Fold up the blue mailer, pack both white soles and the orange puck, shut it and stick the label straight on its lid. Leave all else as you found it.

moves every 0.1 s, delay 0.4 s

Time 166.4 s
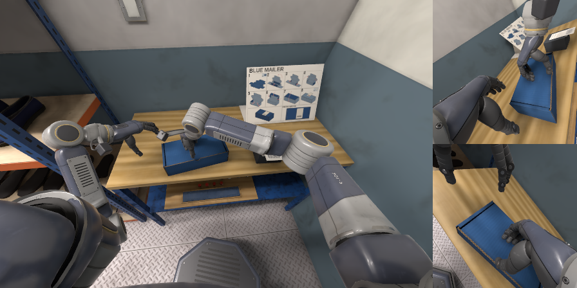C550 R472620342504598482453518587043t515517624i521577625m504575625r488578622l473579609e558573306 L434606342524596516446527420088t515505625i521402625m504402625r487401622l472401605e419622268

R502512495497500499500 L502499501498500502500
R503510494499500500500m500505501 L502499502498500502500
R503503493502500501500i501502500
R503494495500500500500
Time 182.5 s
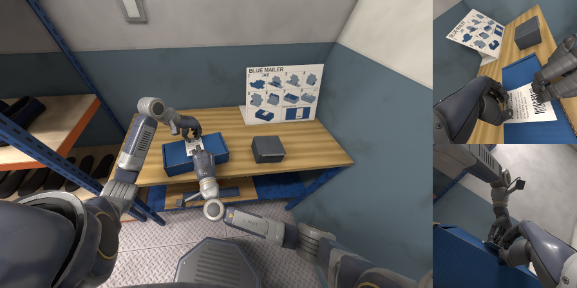C550 R479619340475547585491412546002t515537624i523554625m506554624r490543556l478542551e570624262 L473620361500600500417500444021t515472625i521436625m504436625r487434622l472432609e422613293

Lt501490498i500504499m500502500
Lt501484496i499507498m500503499
hold
Lt499507502i500497501m500497501
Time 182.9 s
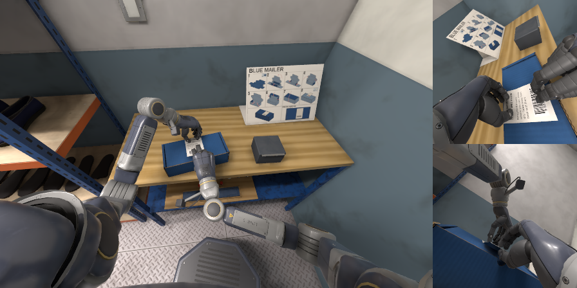C550 R479619340475547585491412546005t515535623i523555625m506555624r490543556l478542551e570624262 L473621361500600501417501444022t515473624i521436625m504436625r487434622l472432609e422613292

Li501494502m500496502
R500500499 Lt499511503i501493503m500495503
R499500499t499501500 Lt500509502i501493502
Lt500508502i500493502m500496502
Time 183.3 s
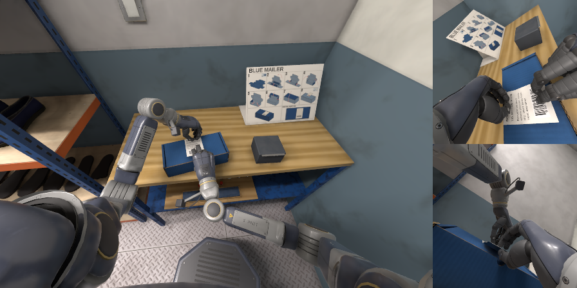C550 R479619339475547585491412546005t515535623i523555625m506555624r490543556l478542551e569624261 L473621361501600501417501444004t516459621i520441623m504439623r487434622l472432609e422613292

Lt500507502i500492502m500496502
Lt500507502
Rt501500501 Lt500508502i500492502m500495503
R500500499
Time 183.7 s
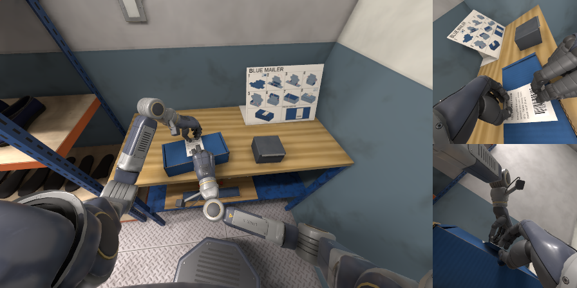C550 R479619339475546585491412546005t514535623i523555625m506555624r490543556l478542551e570624262 L473621361501600501417501444016t515468623i521438625m504436624r487434622l472432609e422613292

R501499497 Lt499508501
R502498495 Lt499507501i501493501
R503498492 Lm500494502
R503497487
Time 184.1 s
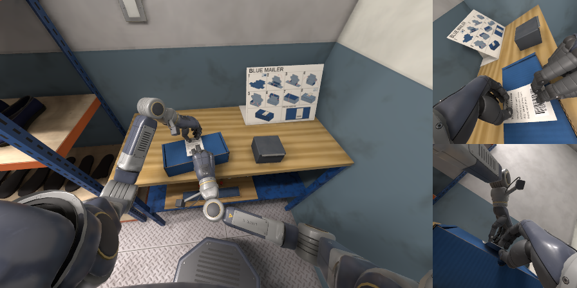C550 R479619339475546585491412546004t514536623i523555625m506555624r490543556l478542551e569624262 L473620361501600501417501444019t515470624i521436626m504436625r487434622l472432609e422613292

R504495485i500503500m500503500r500499502l500499501 Lm499494502
R506495490499499499500r500497503l501497503 Lm499494502
R512496503494497497500t500499501i500503501m500503501r500498506l500499504 Li500496501
R519497516491496495500m500502501r500499504l500499503
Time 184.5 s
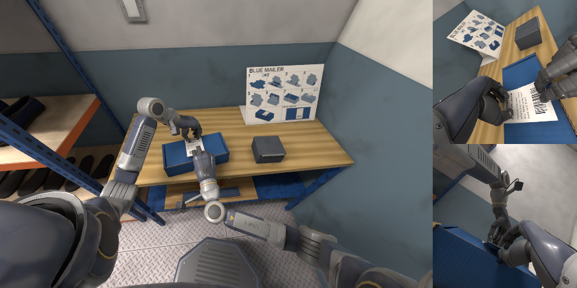C550 R479618337475547585491412546004t515536624i523555625m506555624r490543556l478542551e570624260 L473620361501600501417501444022t516472625i521434626m504436625r487434622l472432609e422613292

R521497521489495495500t500499500i500501500r500500503l500501504e523487511 Lt499504501i500497501
R521497522489494495500r500500502l501499504e525483517
R521496522489494495500r500500502l501499504e526478521 Li500497500
R520496520490495495500t500499500r500500502e525475523 Lt499502500i500497500
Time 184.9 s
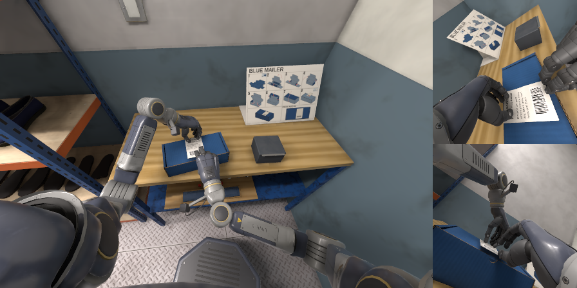C550 R484617336474552581487415550008t515535624i523559625m506558625r490540560l478540554e574624257 L473620361501600501417501444024t515473625i521433626m504435625r487434622l472432609e422613292

R512498511494497497500r500500502e516483516 Li500498500
R504499503r500500502e506494506
R500500500499500500500r500500502e500499501 Lt499501500i499500500
hold
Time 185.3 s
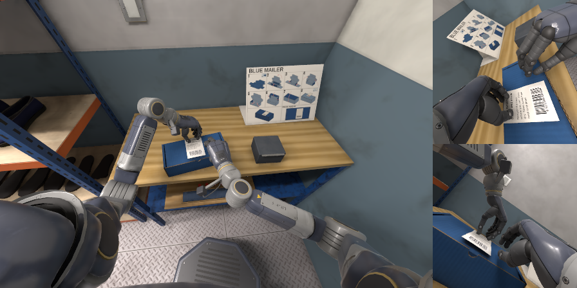C550 R493616345473566570476425562009t515535624i523559625m506559625r490540563l479539559e584617264 L473621361500600501417501444024t515473625i521433626m504435625r487434622l472432609e422613292

Lt499500500i500501500
Lm501495502
Lt500499500i500502500
hold
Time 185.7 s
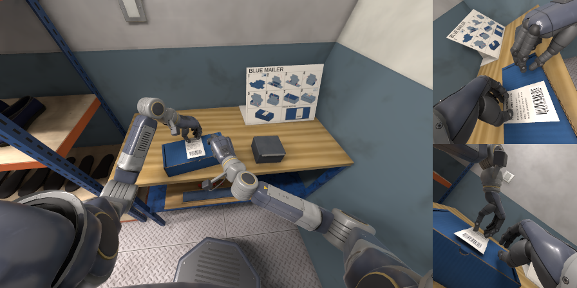C550 R495616347473570566473428564010t515534624i523559625m506559625r490540566l479539559e589613268 L473621361500600501417501444025t515474625i521433626m504435625r487434622l472432609e422613292

R500501500 Lt500498500i500503500
Lm500495502
Lt500497500
Li500504500
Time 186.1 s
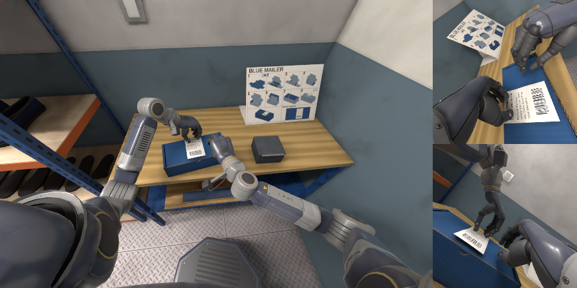C550 R495616347473570566473428564010t515534624i523559625m506559625r490540566l479539559e589613268 L473621361500600501417501444025t515474625i521433626m504435625r487434622l472432609e422613292

Lt500496499i500504499
R502503501 Lm499496501
R506509502 L500507498499500501500
R507514502 L500505498t500497500
R505516501 L500504498i500499500
R501512500 L502504493m500498502
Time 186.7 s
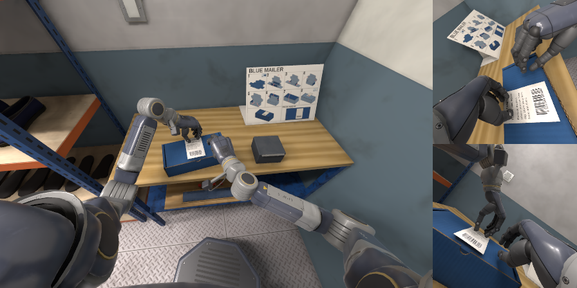C550 R495616347473570566473428564010t515534624i523559625m506559625r490540566l479539559e588613268 L473620361501600501417501444024t515473625i521434626m505434626r487434622l472432609e422613292

R500508501 L505504484i500498500e499506490
Rt499491503 L507505477m500499502e500509487
Rt499488504 L506505475t501501500m500499502
Rt499486504 L507506475m500500501
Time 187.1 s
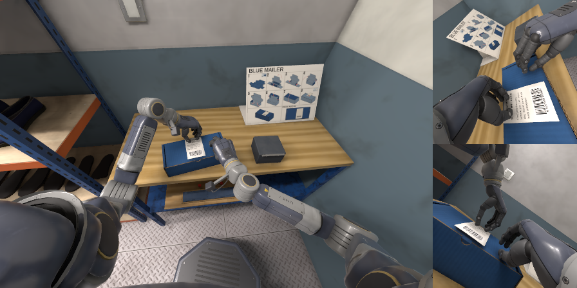C550 R497621347472569567474428564005t515539623i523559625m506559625r490540566l479539559e589615263 L473621361500600501418500443021t514471624i521437625m504433625r487434622l472432609e422613292

Rt499484504 L507506475t504504501
Rt499482504 L507507474t504505501m501500501
Rt499481504 L507506474t501503500m501500501
R500497501t498479504 L506499479
